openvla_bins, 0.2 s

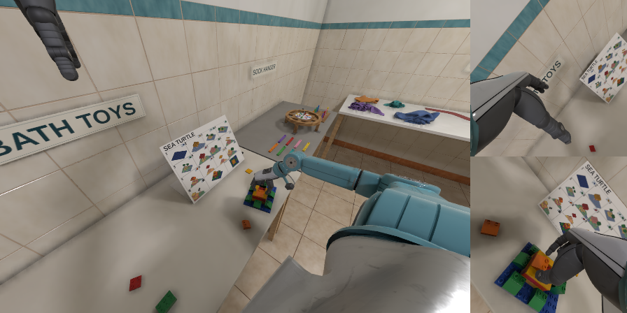R 116 154 711, 0 79 62, -93 -23 29, 25, tips 15 19 124, 16 74 125, 7 45 64. L -246 -136 231, 0 79 62, 63 48 -61, 96, tips 15 12 123, 21 -106 124, 4 -106 125. Base. Camera 634, 0 -79 -62

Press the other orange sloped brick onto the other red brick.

122 122 108 126 146 140 75 128 128 128 127 126 128 128 127 131 128 128 128 128 128 128 255 128 128 128 128 128 128 128 128 128 128 128 128
